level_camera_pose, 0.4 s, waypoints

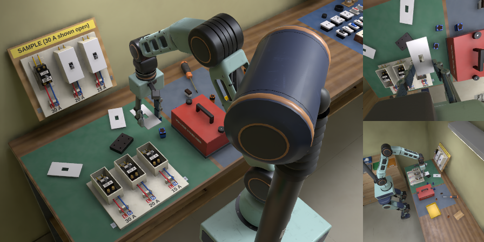R -104 944 951, 0 100 1, 78 0 62, 57. Base. Camera 1920, 0 71 70, 100 -1 0
R474736488500600501578500562057 B500500500

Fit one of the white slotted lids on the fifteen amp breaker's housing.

R479747467500600500578500562048
